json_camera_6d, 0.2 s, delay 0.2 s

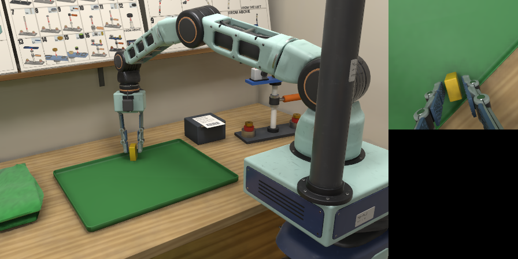R -205 54 1292, 2 97 26, -100 1 2, 34. Base. Camera 568, -2 -93 -36
{"arm": {"position": [-0.205, 0.054, 1.292], "rotation": [-0.019, 0.260, -0.966, -1.000, 0.011, 0.023], "gripper": 0.034}, "base": [0.000, 0.000, 0.000]}

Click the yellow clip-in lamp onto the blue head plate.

{"arm": {"position": [-0.205, 0.055, 1.292], "rotation": [-0.010, 0.259, -0.966, -1.000, 0.014, 0.015], "gripper": 0.015}, "base": [0.000, 0.000, 0.000]}
